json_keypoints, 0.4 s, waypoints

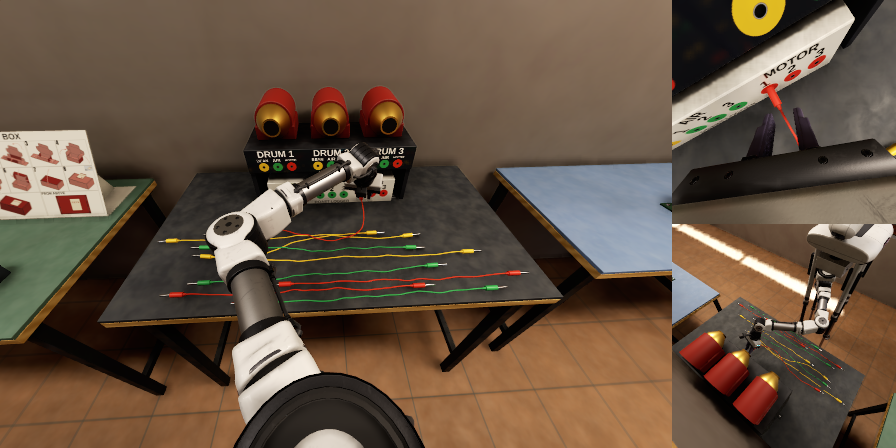R 911 -143 882, 47 -14 -87, -29 -96 0, 27. Base. Head -4 44. Camera 252 -5 1381, 72 -5 -69, -6 -100 0
{"arm": {"points": [853.8, -125.2, 986.2, 917.5, -119.9, 881.9, 903.9, -165.1, 882.0]}, "base": [0.0, 0.0, 0.000], "head": [-0.063, 0.765]}

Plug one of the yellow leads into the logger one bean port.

{"arm": {"points": [818.3, -93.9, 1000.3, 876.1, -120.3, 895.9, 842.3, -153.2, 896.1]}, "base": [0.1, 0.0, 0.000]}
